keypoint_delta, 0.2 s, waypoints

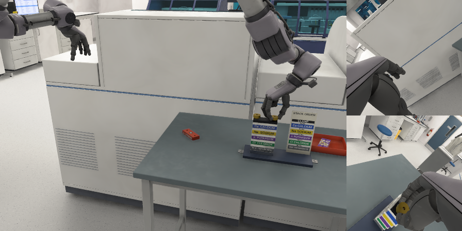R 388 455 1086, 1 100 -1, -100 1 0, 18, tips 14 31 124, 22 64 124, 5 65 125, -11 40 64, -27 38 57. L -410 268 1347, 0 100 0, -27 0 -96, 96, tips 15 12 123, 26 -105 124, 5 -106 125, -16 -106 122, -40 -102 103. Base. Camera 628, 0 38 92, 100 1 0

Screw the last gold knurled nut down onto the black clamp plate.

R499500500479500489515500512t506538482i498481494m500478491r500500497l500500498 L500500500500500500500500500 B500500500
